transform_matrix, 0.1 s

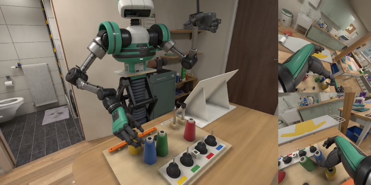R 500 -325 135, 44 54 -72, 78 -63 0, 56, tips 15 11 125, 24 82 125, 6 82 125, -10 40 66, -22 39 59. L 467 24 532, 16 -94 -29, -98 -18 4, 96, tips 15 12 123, 21 -106 124, 4 -106 125, -13 -107 122, -28 -104 102. Base. Camera 842 -545 464, -78 51 -36, 56 83 -5
right matrix: 0.454 0.776 0.438 0.500 0.557 -0.631 0.540 -0.325 0.695 -0.001 -0.719 0.135; gripper: 0.056; thumb: 0.015 0.011 0.125; index: 0.024 0.082 0.125; middle: 0.006 0.082 0.125; ring: -0.010 0.040 0.066; little: -0.022 0.039 0.059
left matrix: 0.090 -0.982 0.163 0.467 -0.277 -0.182 -0.944 0.024 0.957 0.040 -0.288 0.532; gripper: 0.096; thumb: 0.015 0.012 0.123; index: 0.021 -0.106 0.124; middle: 0.004 -0.106 0.125; ring: -0.013 -0.107 0.122; little: -0.028 -0.104 0.102
base: 0.000 0.000 0.000

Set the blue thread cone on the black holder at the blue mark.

right matrix: 0.446 0.780 0.439 0.511 0.562 -0.626 0.541 -0.314 0.697 0.005 -0.717 0.116; gripper: 0.055; little: -0.021 0.039 0.059
left matrix: 0.091 -0.982 0.163 0.468 -0.276 -0.182 -0.944 0.024 0.957 0.041 -0.288 0.532
